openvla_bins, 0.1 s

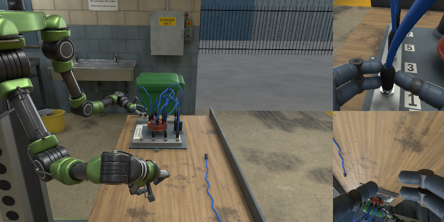R -55 253 845, 7 56 83, -93 33 -15, 26, tips 0 -22 129, 12 21 130, -12 21 131. L -144 16 1795, 89 36 26, 9 42 -90, 12, tips 0 14 127, 12 -15 130, -12 -15 130. Base. Camera 750, 1 -93 -36

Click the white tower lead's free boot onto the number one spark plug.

128 128 128 128 128 128 53 128 128 128 128 128 128 128 128 128 128 128 128 128 128 128 36 128 129 128 128 126 128 128 126 128 128 128 128
